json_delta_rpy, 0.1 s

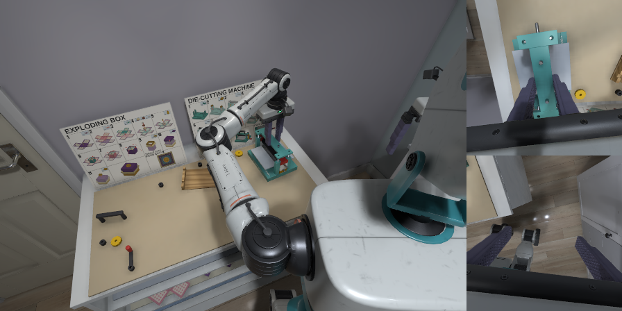R 380 -221 256, 0 0 -100, 2 -100 0, 128. L 557 175 136, 0 0 -100, -46 89 0, 33. Base. Camera -136 272 784, 68 6 -73, 3 -100 -6

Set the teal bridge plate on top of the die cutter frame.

{"left": {"position": {"x": 0.4, "y": -1.3, "z": -3.9}, "grip": 0.18}}
